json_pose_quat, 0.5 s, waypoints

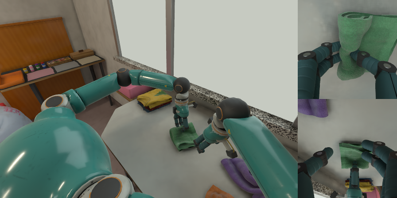R 485 -239 128, 22 26 -94, -91 39 -10, 50, tips 0 -34 145, 12 33 146, -12 33 146. L 543 -63 42, -5 -10 -99, -39 -91 11, 10, tips 0 13 144, 12 -15 146, -12 -14 146. Base. Camera 106 -402 598, 49 67 -56, 77 -63 -8
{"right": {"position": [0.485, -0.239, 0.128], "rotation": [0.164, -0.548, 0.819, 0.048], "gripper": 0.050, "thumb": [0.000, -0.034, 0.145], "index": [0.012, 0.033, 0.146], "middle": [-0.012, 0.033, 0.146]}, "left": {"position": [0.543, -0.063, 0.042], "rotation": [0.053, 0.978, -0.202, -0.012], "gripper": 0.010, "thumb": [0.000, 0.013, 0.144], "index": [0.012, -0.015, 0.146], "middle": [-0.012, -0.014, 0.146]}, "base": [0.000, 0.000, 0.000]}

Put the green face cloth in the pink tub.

{"right": {"index": [0.012, 0.032, 0.146]}, "left": {"position": [0.540, -0.071, 0.086], "rotation": [0.053, 0.979, -0.198, -0.011], "gripper": 0.000, "thumb": [0.000, 0.004, 0.141], "index": [0.012, -0.005, 0.143], "middle": [-0.012, -0.005, 0.143]}}
